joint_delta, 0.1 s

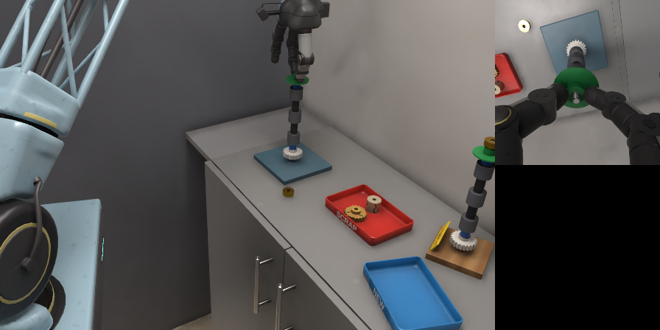R joints -59 45 -23 66 17 72 -53, 620 605 1067, 1 1 -100, -1 100 1, 16, tips 0 -22 176, 30 94 176, 0 17 178, -30 96 176. Torso joints 479. Camera 276 -498 1514, 17 83 -53, 98 -20 1

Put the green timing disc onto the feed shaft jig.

R499499500502500499500501t500499500i500500500m500501500r500501500
